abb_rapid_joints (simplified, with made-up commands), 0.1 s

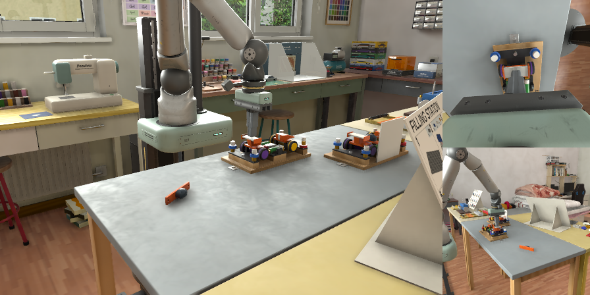R joints 43 24 55 124 -28 45 -61, 441 27 99, 0 0 -100, -100 -1 0, 0. Torso joints 465. Camera 1189 -623 373, -77 56 -31, 58 81 0
MoveAbsJ [43.0,24.3,54.8,123.9,-28.1,45.0,-60.8], v10, fine, tool0;
g_MoveTo 0.0;
Set_torso [464.9];

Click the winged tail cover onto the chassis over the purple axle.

MoveAbsJ [42.0,25.3,53.6,124.2,-29.3,44.1,-59.8], v50, fine, tool0;
g_MoveTo 0.3;
